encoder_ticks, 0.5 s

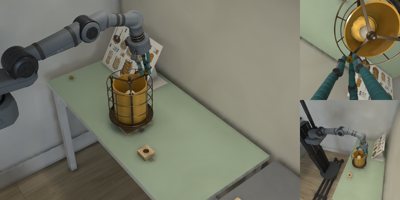R joints 6 -9 75 33 -21 71 -97, 796 5 277, 21 0 -98, -96 17 -20, 25. Torso joints 944. Base. Camera -99 -1232 1333, 46 62 -63, 80 -60 -1
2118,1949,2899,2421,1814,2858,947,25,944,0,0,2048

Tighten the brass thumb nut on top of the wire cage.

2086,1994,2905,2419,1823,2857,1700,20,949,0,0,2048
